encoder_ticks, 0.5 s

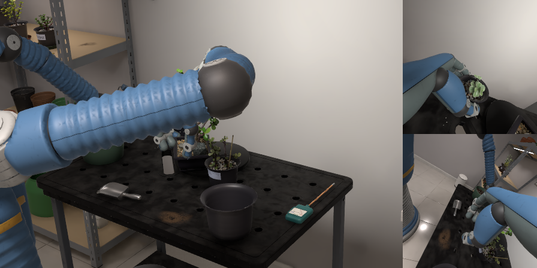R joints 118 57 58 104 -44 -50 -56, 597 -239 220, 1 7 -100, 13 99 7, 54, tips 27 35 198, 42 115 199, 11 115 199, -18 64 107. L joints 98 5 13 57 -52 23 90, 997 101 52, 31 -76 -58, -93 -37 0, 81, tips 26 -19 198, 42 -126 200, 11 -126 199, -19 -68 90. Torso joints 271. Camera -596 -1310 949, 71 58 -40, 61 -79 -6
3391,2695,2710,3235,1547,1475,1412,54,27,35,198,42,115,199,11,115,199,-18,64,107,3159,2109,2196,2699,1454,2313,3076,81,26,-19,198,42,-126,200,11,-126,199,-19,-68,90,271

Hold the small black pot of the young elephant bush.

3392,2696,2709,3236,1546,1475,1412,54,27,35,198,42,115,199,11,115,199,-18,64,107,3222,2121,2195,2760,1460,2307,3069,66,27,-36,197,41,-118,199,11,-118,198,-19,-68,90,271
